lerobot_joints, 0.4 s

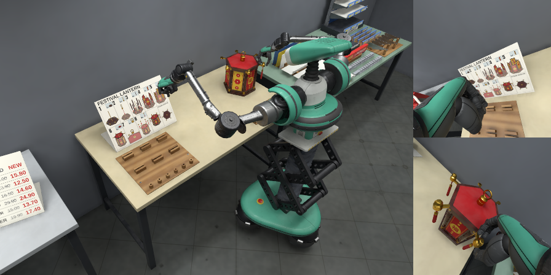R joints 123 65 -111 114 77 -58 42, 536 -220 220, -1 1 -100, 98 21 -1, 29, tips 15 25 124, 24 69 126, 6 69 126, -10 40 66, -21 39 59. L joints 113 87 -80 91 73 -81 28, 495 552 329, 1 0 -100, -90 -44 -1, 0, tips 21 -44 80, 17 -46 124, 6 -44 74, -10 -40 67, -22 -39 60. Torso joints 223. Base. Camera -646 1263 1323, 55 -47 -69, -63 -77 3
{"right_j1.pos": 123.1, "right_j2.pos": 65.5, "right_j3.pos": -110.7, "right_j4.pos": 113.9, "right_j5.pos": 76.8, "right_j6.pos": -58.0, "right_j7.pos": 41.7, "right_grip.pos": 31, "right_thumb_x.pos": 14.8, "right_thumb_y.pos": 24.8, "right_thumb_z.pos": 124.4, "right_index_x.pos": 24.0, "right_index_y.pos": 69.0, "right_index_z.pos": 125.6, "right_middle_x.pos": 6.2, "right_middle_y.pos": 69.2, "right_middle_z.pos": 125.6, "right_ring_x.pos": -9.8, "right_ring_y.pos": 40.4, "right_ring_z.pos": 65.9, "right_little_x.pos": -21.3, "right_little_y.pos": 39.1, "right_little_z.pos": 59.2, "left_j1.pos": 112.5, "left_j2.pos": 87.4, "left_j3.pos": -79.7, "left_j4.pos": 91.1, "left_j5.pos": 73.5, "left_j6.pos": -81.0, "left_j7.pos": 27.8, "left_grip.pos": 0, "left_thumb_x.pos": 21.3, "left_thumb_y.pos": -43.7, "left_thumb_z.pos": 80.3, "left_index_x.pos": 17.4, "left_index_y.pos": -46.5, "left_index_z.pos": 124.1, "left_middle_x.pos": 5.9, "left_middle_y.pos": -43.6, "left_middle_z.pos": 74.3, "left_ring_x.pos": -9.7, "left_ring_y.pos": -40.1, "left_ring_z.pos": 66.6, "left_little_x.pos": -22.0, "left_little_y.pos": -38.7, "left_little_z.pos": 59.8, "t1.pos": 223.1, "forward.pos": 0.0, "left.pos": 0.0, "turn_left.pos": 0.0}

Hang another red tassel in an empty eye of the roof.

{"right_j1.pos": 124.4, "right_j2.pos": 67.6, "right_j3.pos": -106.8, "right_j4.pos": 115.4, "right_j5.pos": 85.9, "right_j6.pos": -58.8, "right_j7.pos": 27.8, "right_grip.pos": 31, "right_thumb_x.pos": 14.9, "right_thumb_y.pos": 24.4, "right_thumb_z.pos": 124.9, "right_index_x.pos": 23.9, "right_index_y.pos": 68.6, "right_index_z.pos": 125.6, "right_middle_x.pos": 6.1, "right_middle_y.pos": 69.3, "right_middle_z.pos": 125.2, "right_ring_x.pos": -9.9, "right_ring_y.pos": 40.2, "right_ring_z.pos": 66.0, "right_little_x.pos": -21.1, "right_little_y.pos": 39.1, "right_little_z.pos": 59.3, "left_j1.pos": 112.5, "left_j2.pos": 87.4, "left_j3.pos": -79.7, "left_j4.pos": 91.1, "left_j5.pos": 73.5, "left_j6.pos": -81.0, "left_j7.pos": 27.8, "left_grip.pos": 0, "left_thumb_x.pos": 21.5, "left_thumb_y.pos": -44.1, "left_thumb_z.pos": 80.4, "left_index_x.pos": 17.1, "left_index_y.pos": -47.8, "left_index_z.pos": 124.5, "left_middle_x.pos": 5.9, "left_middle_y.pos": -43.6, "left_middle_z.pos": 74.2, "left_ring_x.pos": -9.6, "left_ring_y.pos": -40.1, "left_ring_z.pos": 66.5, "left_little_x.pos": -21.9, "left_little_y.pos": -38.7, "left_little_z.pos": 59.7, "t1.pos": 223.1, "forward.pos": 0.2, "left.pos": 0.0, "turn_left.pos": 0.0}
